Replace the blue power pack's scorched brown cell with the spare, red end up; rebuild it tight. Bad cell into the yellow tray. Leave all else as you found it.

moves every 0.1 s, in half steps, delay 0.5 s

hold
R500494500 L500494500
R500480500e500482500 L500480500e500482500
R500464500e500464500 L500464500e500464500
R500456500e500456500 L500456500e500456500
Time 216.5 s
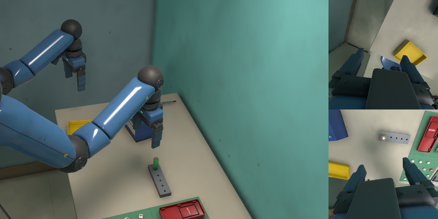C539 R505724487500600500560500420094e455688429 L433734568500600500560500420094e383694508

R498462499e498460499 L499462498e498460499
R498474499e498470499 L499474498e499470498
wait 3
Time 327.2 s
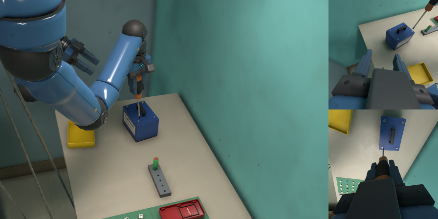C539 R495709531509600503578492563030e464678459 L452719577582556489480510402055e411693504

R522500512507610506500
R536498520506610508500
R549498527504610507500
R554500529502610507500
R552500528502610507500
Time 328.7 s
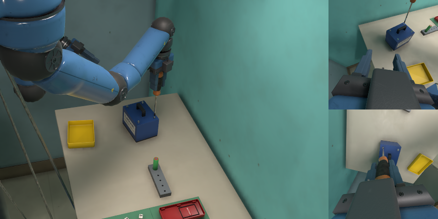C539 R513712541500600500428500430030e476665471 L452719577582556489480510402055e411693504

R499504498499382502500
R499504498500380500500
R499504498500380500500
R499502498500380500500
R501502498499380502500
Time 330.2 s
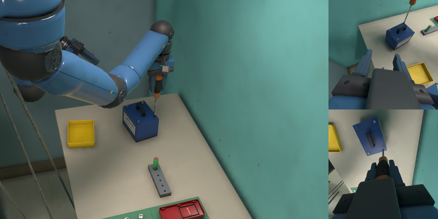C539 R512713540500600500588500548030e476666469 L452719577582556489480510402055e411693504

R499502502500382500500
R499502502500382500500
R499502502500392500500
R500502500500432500500
hold
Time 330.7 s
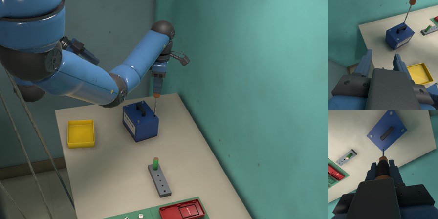C539 R513713540500600500496500600030e476666470 L452719577582556489480510402055e411693504

R500502500500496500500
hold
hold
R500492500
R500482500500510500500
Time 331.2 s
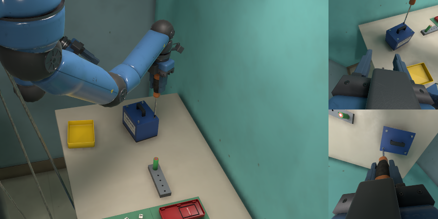C539 R513713540500600500422500562030e476665470 L452719577582556489480510402055e411693504

R501484498500550500500
R501492498500594500500
R499498498500614500500
R499498498500618500500
R499498498500618500500
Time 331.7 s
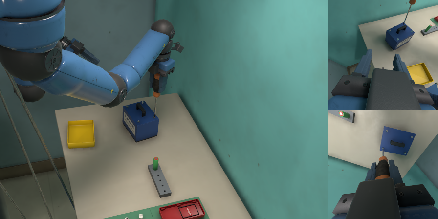C539 R513712540500600500422500562030e476665470 L452719577582556489480510402055e411693504

R498498499500618500500
R498500499500620500500
R498500499500620500500
R498498499500618500500
R496498499500618500500
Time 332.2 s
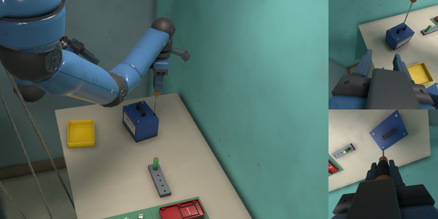C539 R513711540500600500502500600030e476665470 L452719577582556489480510402055e411693504

R496500499500618500500
R498500499500618500500
R499498502500618500500
R499498502500618500500
R499500502500618500500
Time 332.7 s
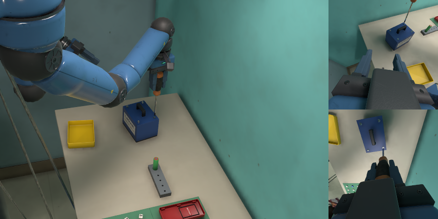C539 R512711540500600500591500542030e476666470 L452719577582556489480510402055e411693504

R499500502500618500500
R499498502500618500500
R499498502500618500500
R500502500500618500500
R502504501501618498500
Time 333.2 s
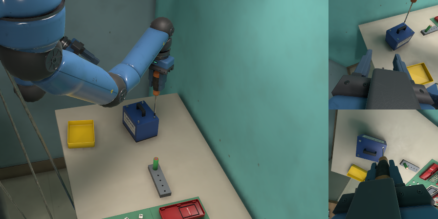C539 R512711540500600500584500446030e476665470 L452719577582556489480510402055e411693504

R502504501501618498500
R502504501500610500500
R500508500500570500500
R500510500500518500500
R498508499500454500500
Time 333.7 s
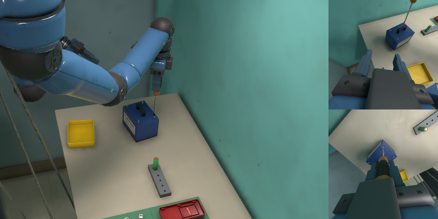C539 R512711541500600500488500401030e476665470 L452719577582556489480510402055e411693504

R499504498500406500500
R499502498500384500500
R499502498499380502500
R499502498499382502500
R499502498500382500500
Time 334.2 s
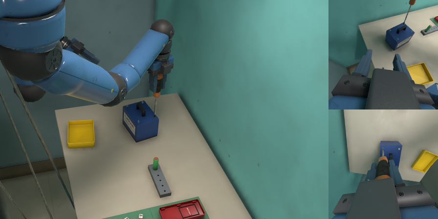C539 R512713541500600500428500431030e476665470 L452719577582556489480510402055e411693504

R499502498500380500500
R499502498500382500500
R499502498500382500500
R501502498498382501500
R501502498498382501500
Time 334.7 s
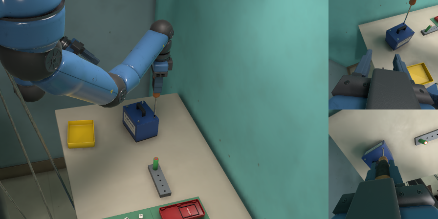C539 R512713540500600500526500404030e476666470 L452719577582556489480510402055e411693504

R501502498499382502500
R501502498500380500500
R501502498500382500500
R501502498500382500500
R502502501500382500500
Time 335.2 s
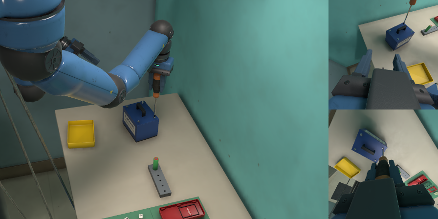C539 R512713540500600500598500481030e476666470 L452719577582556489480510402055e411693504

R502502501498380499500
R502502501498380499500
R502502501500382500500
R502502501500382500500
R499502502500382500500
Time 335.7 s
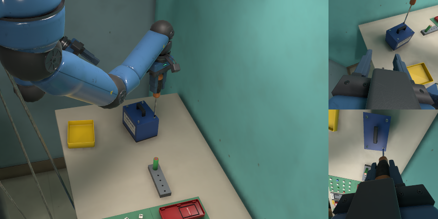C539 R513713540500600501560499580030e476666469 L452719577582556489480510402055e411693504

R499502502500390500500
R500502500500432500500
R500502500500476500500
hold
hold
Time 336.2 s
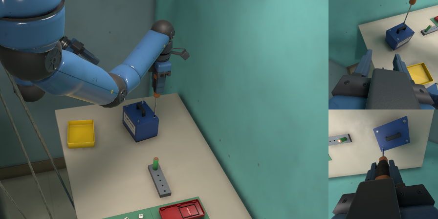C539 R513713540500600500453500588030e476666470 L452719577582556489480510402055e411693504

R500492500
R500482500500508500500
R500484500500550500500
R501492498500594500500
R499498498500614500500
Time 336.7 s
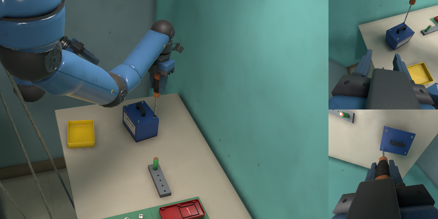C539 R513713540500600500421500562030e476665470 L452719577582556489480510402055e411693504

R499498498500618500500
R499498498500618500500
R499498498500618500500
R498500499500618500500
R498500499500618500500
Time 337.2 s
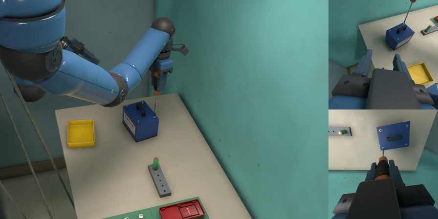C539 R513711540500600500459500591030e476665470 L452719577582556489480510402055e411693504

R498498499500618500500
R498498499500618500500
R498500501500618500500
R498500501500618500500
R498498501500620500500
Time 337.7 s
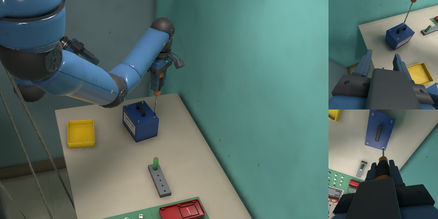C539 R513711540500600500555500584030e476666470 L452719577582556489480510402055e411693504

R498498499500620500500
R499498502500618500500
R499500502500618500500
R499500502500618500500
R499500502500618500500
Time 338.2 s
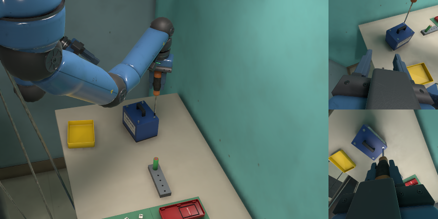C539 R512711540500600500597500477030e476666470 L452719577582556489480510402055e411693504

R502500501501618498500
R502502501501618498500
R502504501502618501500
R502504501502610501500
R500508500500570500500
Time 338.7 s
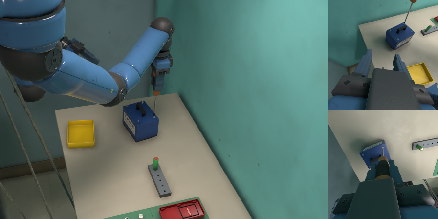C539 R512711540500600499521499402030e476665470 L452719577582556489480510402055e411693504

R498512499500516500500
R498508499500454500500
R498504499500406500500
R498502499500386500500
R499502498500380500500
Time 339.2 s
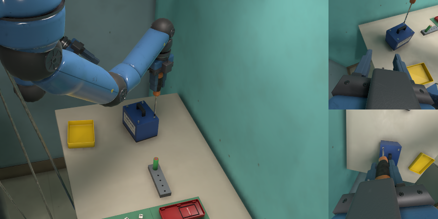C539 R512712541500600500426500433030e476665470 L452719577582556489480510402055e411693504

R499502498500380500500
R499502498499382502500
R499502498500380500500
R499502498500380500500
R501502498500382500500
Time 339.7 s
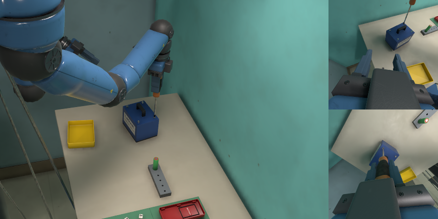C539 R512713541500600500470500404030e476665470 L452719576582556489480510402055e411693504

R501502498499382502500
R501502498500382500500
R501502498500380500500
R502502499500380500500
R502502499500382500500
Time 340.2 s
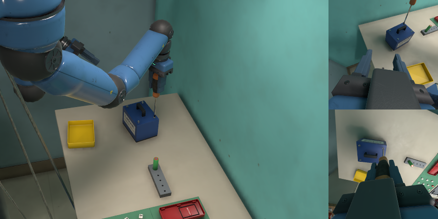C539 R512713540500600500581500441030e476666469 L452719576582556489480510402055e411693504

R502502501500382500500
R502502501498382499500
R502502501500382500500
R500502500500382500500
R500502500500382500500
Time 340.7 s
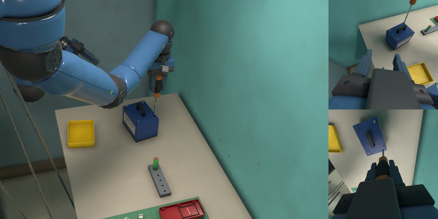C539 R512713540500600500588500547030e476666469 L452719577582556489480510402055e411693504

R499502502500382500500
R499502502500382500500
R499502502500390500500
R500502500500430500500
hold
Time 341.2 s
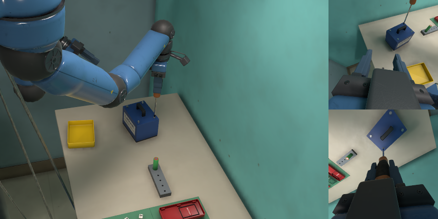C539 R513713540500600500497500600030e476666470 L452719577582556489480510402055e411693504

R500502500500496500500
hold
hold
R500492500
R500482500500510500500
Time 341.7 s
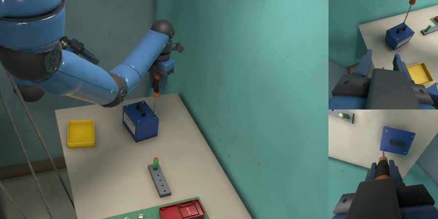C539 R513713540500600500422500562030e476665470 L452719577582556489480510402055e411693504

R500484500500550500500
R501492498500594500500
R501498496500614500500
R499498498500618500500
R499498498500618500500
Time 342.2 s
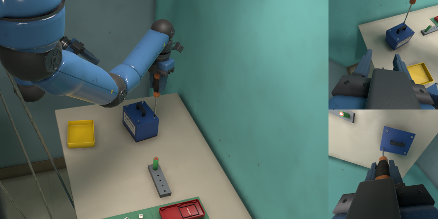C539 R513712540500600500422500562030e476665470 L452719577582556489480510402055e411693504

R499500498500618500500
R499500498500618500500
R498498499500620500500
R496498499500620500500
R496500499500618500500
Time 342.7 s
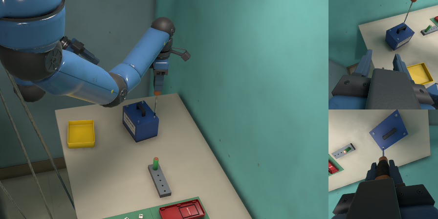C539 R513711540500600500491500600030e476665470 L452719577582556489480510402055e411693504

R498500501500618500500
R498498501500618500500
R498498501500618500500
R498500501500618500500
R499498502500618500500
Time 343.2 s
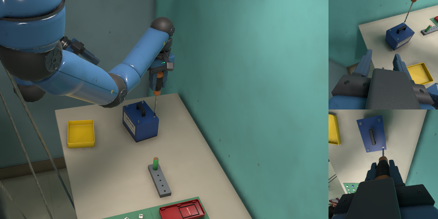C539 R512711539500600500591500542030e476666470 L452719577582556489480510402055e411693504

R499498502500618500500
R499500502500618500500
R501500502501618498500
R502500501501618498500
R502502501500620500500
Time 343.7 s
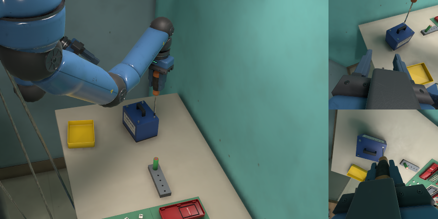C539 R512711540500600499577500437030e476665470 L452719577582556489480510402055e411693504

R502504501500620500500
R502504501501610498500
R500508500500568500500
R498512499500516500500
R498508499500454500500
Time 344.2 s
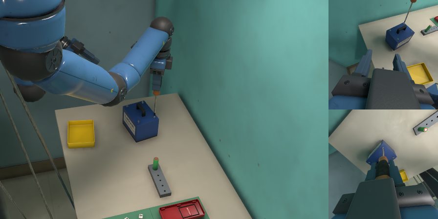C539 R512711540500600500477500403030e476665470 L452719577582556489480510402055e411693504

R497504497500406500500
R499502498500386500500
R499502498499382502500
R499502498499380502500
R499502498499380502500
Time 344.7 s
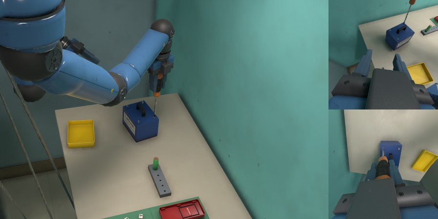C539 R512713541500600500428500431030e476665470 L452719577582556489480510402055e411693504

R499502498500382500500
R499502498500382500500
R499502498500382500500
R501502498498382501500
R501502498498382501500
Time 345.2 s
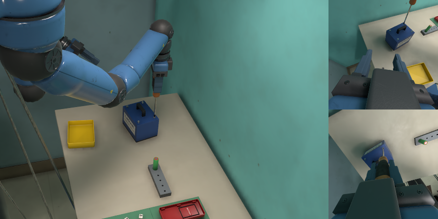C539 R512713540500600500527500404030e476666470 L452719577582556489480510402055e411693504

R501502496499380502500
R501502496500380500500
R501502498500382500500
R502502499498382499500
R502502501498382499500
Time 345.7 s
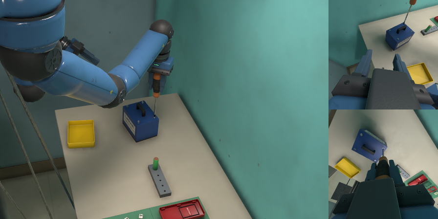C539 R512713540500600500598500481030e476666470 L452719577582556489480510402055e411693504

R502502501498382499500
R502502501500382500500
R502502501500382500500
R500502500500382500500
R499502502500382500500
